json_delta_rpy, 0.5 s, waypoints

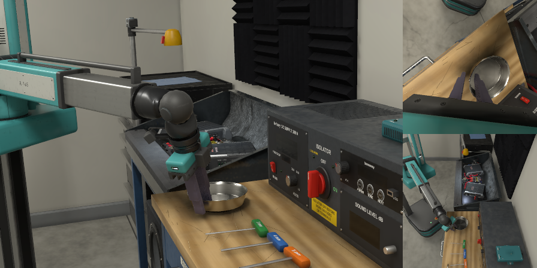R 794 -89 880, 0 35 -94, 0 94 35, 27. Camera 1457 -1221 1340, -49 84 -22, 87 49 -5

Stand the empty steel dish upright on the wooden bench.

{"arm": {"position": {"x": 0.0, "y": -2.3, "z": 9.8}, "rotation": {"roll": -0.3, "pitch": -0.1, "yaw": 0.3}, "grip": 0.24}}
